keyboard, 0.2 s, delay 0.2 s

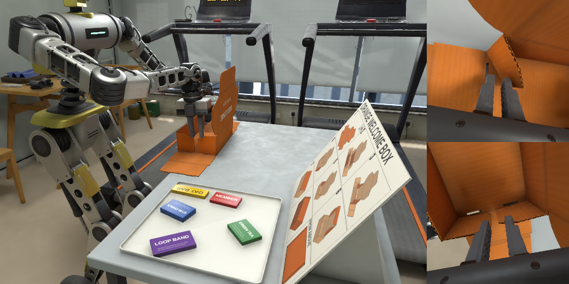R -59 381 1016, 9 100 -3, 95 -9 -31, 22. L 19 417 1213, 36 84 -40, -42 -24 -88, 12. Base. Camera 1219, 0 38 93, 100 1 0

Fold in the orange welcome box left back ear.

R> z2 L> d6 r2 s9 i2 q1 l1
